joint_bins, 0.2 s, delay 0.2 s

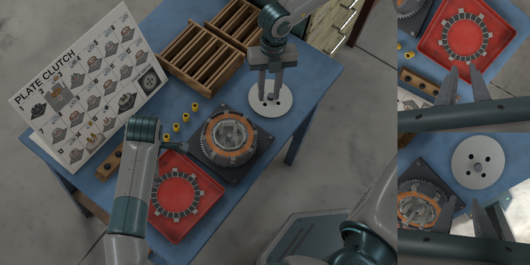R joints 111 37 -112 113 -63 70 -68, 499 -126 894, -20 18 -96, -70 -71 1, 33. L joints 95 49 -88 106 -85 95 -80, 586 276 908, 0 0 -100, -67 74 0, 24. Torso joints 591. Camera 191 574 2140, 28 -34 -90, -77 -63 0

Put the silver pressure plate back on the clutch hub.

124 128 125 129 118 127 132 65 128 128 128 128 128 128 128 48 128
